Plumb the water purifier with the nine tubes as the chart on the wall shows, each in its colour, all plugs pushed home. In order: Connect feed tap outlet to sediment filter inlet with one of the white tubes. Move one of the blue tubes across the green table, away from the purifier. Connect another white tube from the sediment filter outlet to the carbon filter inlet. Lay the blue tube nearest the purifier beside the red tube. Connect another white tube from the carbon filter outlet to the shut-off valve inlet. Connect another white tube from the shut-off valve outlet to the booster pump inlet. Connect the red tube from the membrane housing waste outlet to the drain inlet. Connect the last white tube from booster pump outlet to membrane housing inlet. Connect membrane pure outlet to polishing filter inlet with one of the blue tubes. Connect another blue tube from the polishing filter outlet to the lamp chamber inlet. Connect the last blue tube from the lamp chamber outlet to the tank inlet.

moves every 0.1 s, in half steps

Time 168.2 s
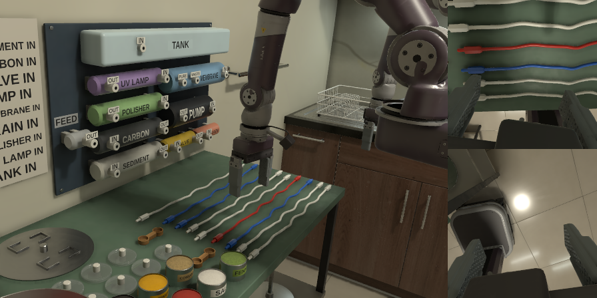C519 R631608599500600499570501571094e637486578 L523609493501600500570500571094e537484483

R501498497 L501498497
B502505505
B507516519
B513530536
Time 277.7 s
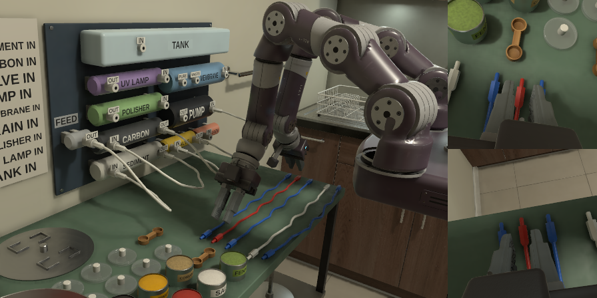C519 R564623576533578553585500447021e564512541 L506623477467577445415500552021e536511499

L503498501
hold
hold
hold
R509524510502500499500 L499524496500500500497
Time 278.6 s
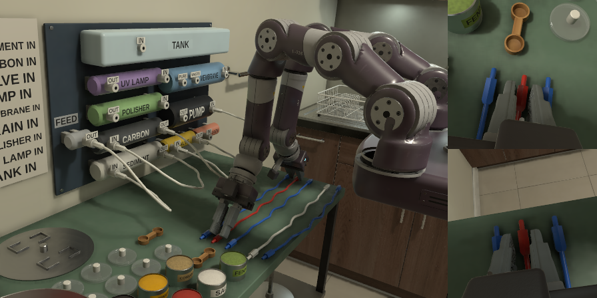C519 R566633580534576555585499448021e561521544 L505633476467576445415501552018e533520501

R503516497 L504516499
R502508499 L504506499
R502506499
R502506499498500501479 L504506499502500499483
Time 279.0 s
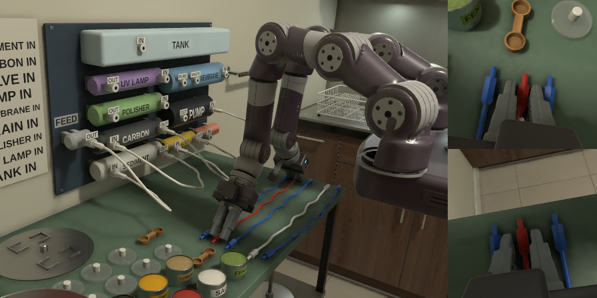C519 R566634580534576555585501447021e561523544 L505634476466576445415500552017e532521502

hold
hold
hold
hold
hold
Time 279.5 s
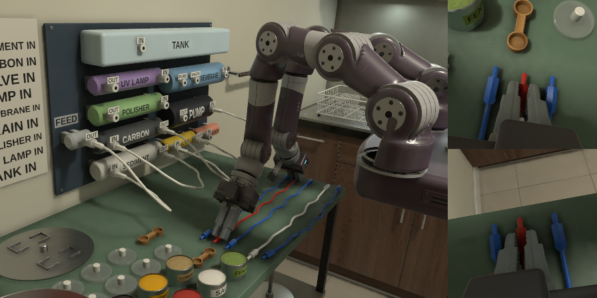C519 R566634579533577555585501447011e561523544 L506634476467576445415500552011e532521502

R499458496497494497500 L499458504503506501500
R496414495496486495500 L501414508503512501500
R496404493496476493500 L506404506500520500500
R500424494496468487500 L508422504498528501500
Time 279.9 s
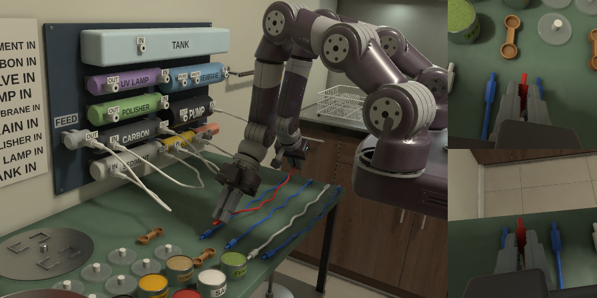C519 R565621579530577556590497457011e565510542 L506621478462577449420499559011e537508499

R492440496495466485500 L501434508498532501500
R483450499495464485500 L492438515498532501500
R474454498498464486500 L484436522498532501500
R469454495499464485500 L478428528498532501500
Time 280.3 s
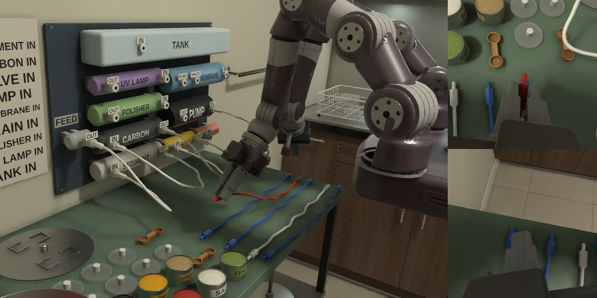C519 R562610578522576561597486482000e570501539 L504608481450577459436500577011e544496494

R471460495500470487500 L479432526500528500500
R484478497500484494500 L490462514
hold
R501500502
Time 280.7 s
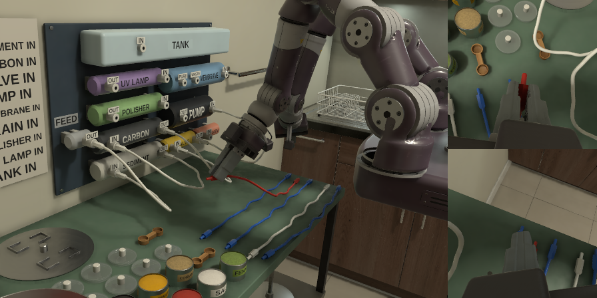C519 R557605577517575564598481496000e572498537 L501599484446577466446500584011e548489489

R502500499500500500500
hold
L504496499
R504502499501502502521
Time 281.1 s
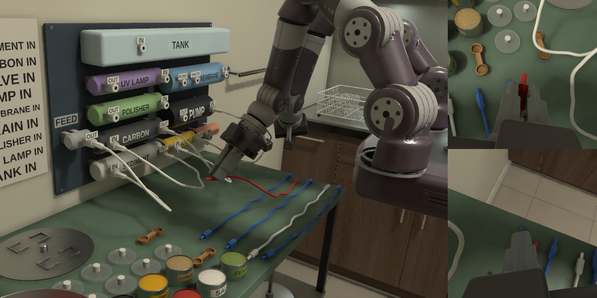C519 R557605577517575564598481496000e572498537 L501599485446577466446500584011e548489489

R507516496500512506500
R511532490499522511500
R515540487500528513500
R517542486502528514500
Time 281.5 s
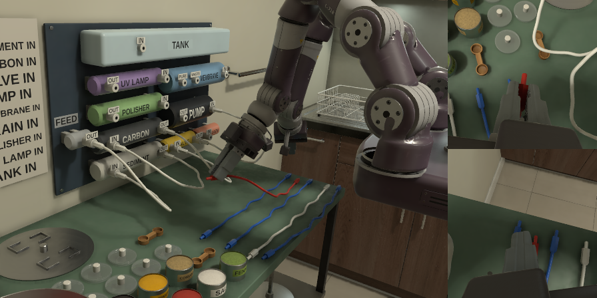C519 R559611576521576561598487483006e569502537 L501599485446577466446500584011e548489489

R517542486502526514500
R517542486502526514500
R515540487502526514500
R513536487504524511500
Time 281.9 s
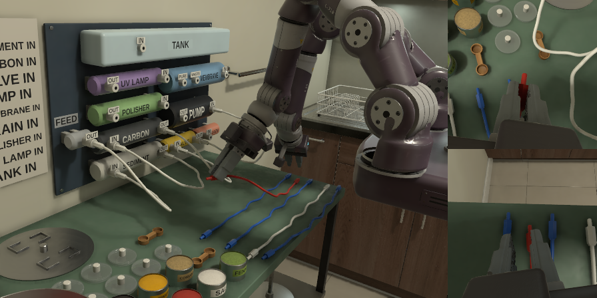C519 R562620573526577558593497463021e565509537 L501599485446577466446500584011e548489489

R510522492502514508500
hold
hold
R504502499
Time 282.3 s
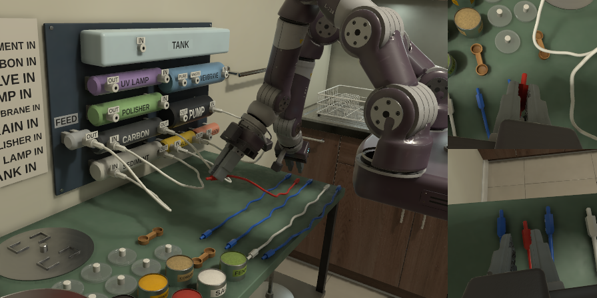C519 R563623572527577557590500457021e564512536 L501599485446577466446500584011e548489489

R508522506500502500500
R514544512502504499500
R512548511
R508540504
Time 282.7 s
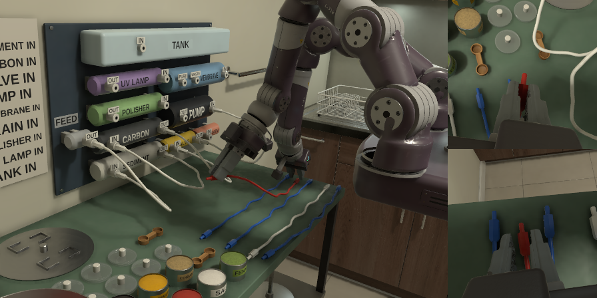C519 R565630574529577557590500455021e562519538 L501599485446577466446500584011e548489489

R502526499
R501516497
hold
R504506499
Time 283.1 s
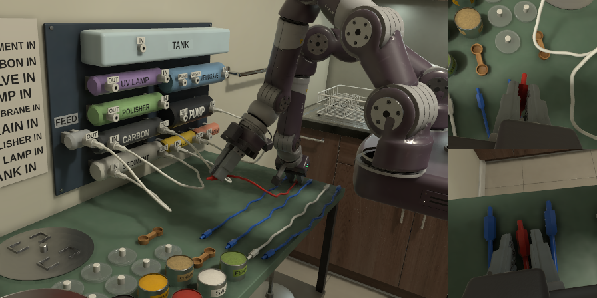C519 R565634574528577558590500455021e561523538 L501599485446577466446500584011e548489489

R502506499497500499479
hold
hold
hold
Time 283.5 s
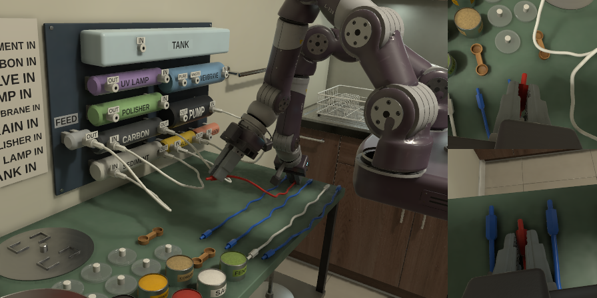C519 R564634574528577558590500455012e560523538 L501599484446577466446500584011e548489489

L502498499
hold
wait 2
R505460496497494497500 L493478517500510500500
R502418493496488495500 L485458532500520500500
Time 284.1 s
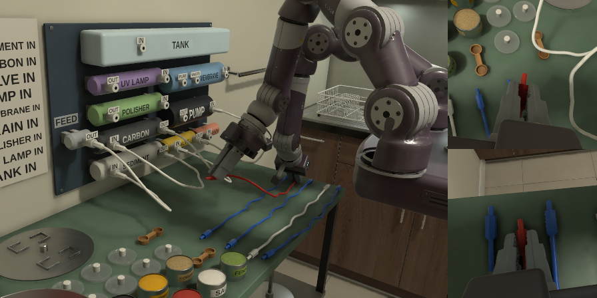C519 R565631574528577558590499457012e561520538 L500598486445577467448500586011e548488489

R498408492497480490500 L485448537500524500500
R498426494496472487500 L484450535501522502500
R492444496497466484500 L481456533501520502500
R485454499498466486500 L481458533500518500500
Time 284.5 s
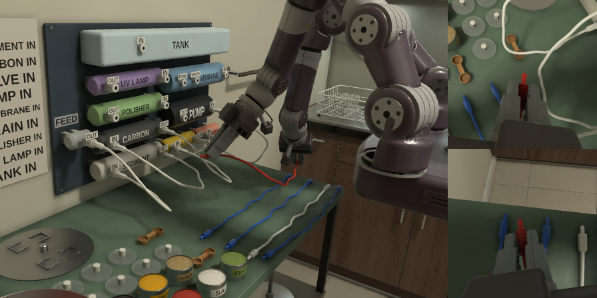C519 R564615572522577560597491476012e568505535 L496588493441577476463500593011e553482485

R476458497498466486500 L481456533500518500500
R469458495498466486500 L482452535501520502500
R462460493499466485500 L482452535501522502500
R456464493501466485500 L483452537500522500500
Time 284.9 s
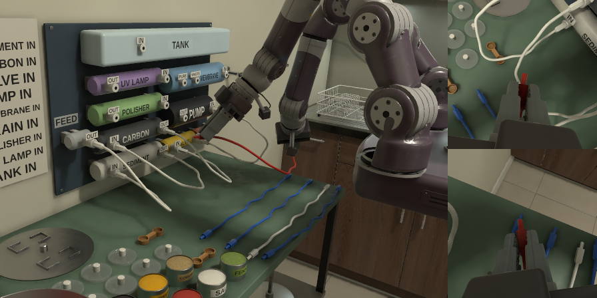C519 R557607572514576564598481501012e571499533 L492579501438577485477500597011e556478481

R451466497501466485500 L481450538500522500500
R448468500502466487500 L481452538501522502500
R447474505504464486500 L485454538501522502500
R444478510504464488500 L490456541501522502500
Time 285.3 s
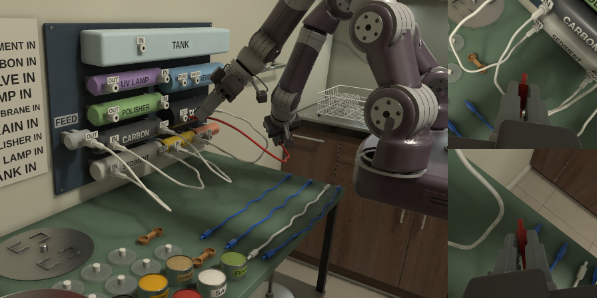C519 R546601572505574568592470526012e572496531 L488569509436577495493500600011e559475478

R444484521504466488500 L494458546500520500500
R442490529504466488500 L497460547500520500500
R441496538506464487500 L500464551501520502500
R439498545507464489500 L501466554501520502500
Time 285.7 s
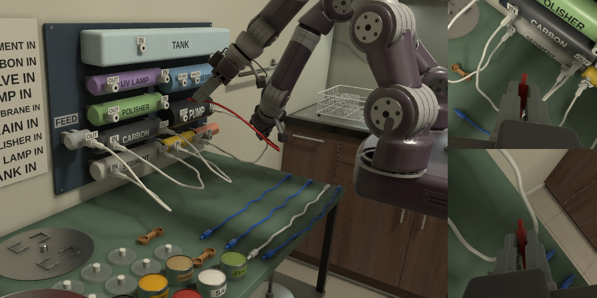C519 R533598578494571570579460547012e571498534 L486561519436577505508500600011e561473477

R438502550508466491500 L503468556500518500500
R440502553510466491500 L506468557500518500500
R438504556510464491500 L509470558501520502500
R438504556510464491500 L510474558501520502500
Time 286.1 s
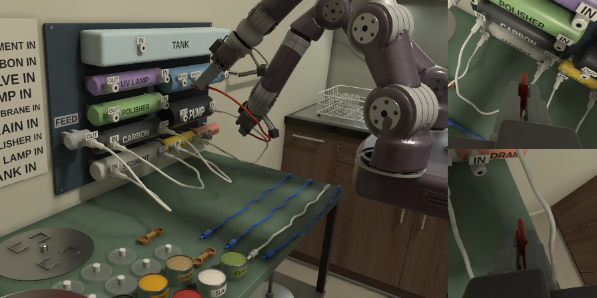C519 R519599589482567572561451562012e568503540 L487555532437577514521500598011e562474479

R438504556510464492500 L511476560500520500500
R442502553511466494500 L512478555500520500500
R464500533506478498500 L509486535
R489498512 L506492511503504501500
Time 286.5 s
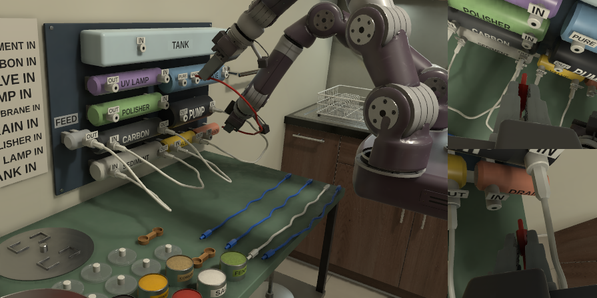C519 R508600599469564570544444570012e566508547 L489552543439577521533501594011e562475481

R500496500501498502500
L503498495
hold
R502500499
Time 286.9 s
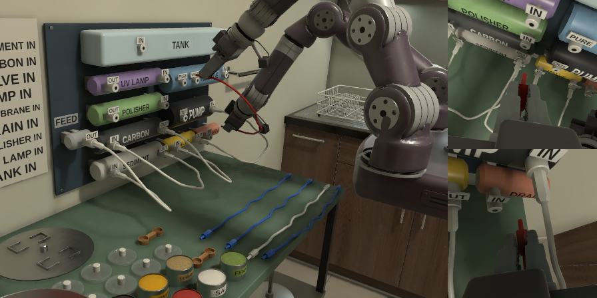C519 R508599599468564570544444570012e566508547 L489551543439576522534500594011e562475481

hold
L502498499
L502498499
hold
hold
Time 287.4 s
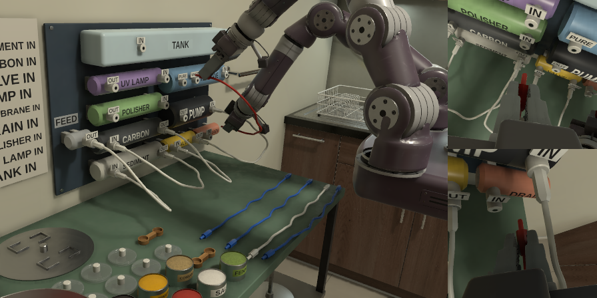C519 R508600599468564570544444570012e566508547 L489551543439576522534500594011e562475481

R491518497
R480538496
R475546495503498501500
R476540497
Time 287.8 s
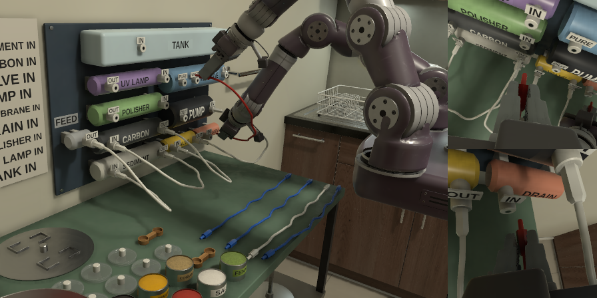C519 R504606599468563571544444570012e563515547 L489551543439576522534500594011e562475481

R481526500501498502500
R486512502
R487502506
R486500509
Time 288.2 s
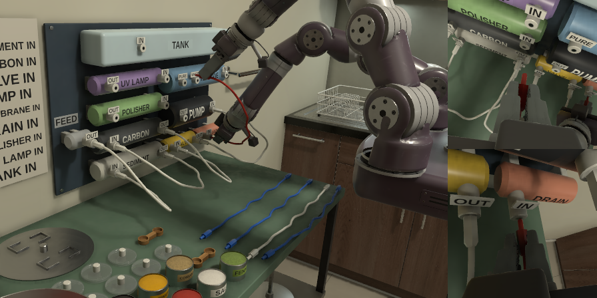C519 R499610600467563571543444570012e561521548 L489551543439576522534500594011e562475481

R482498510
R482498510
R486498509
L500500500
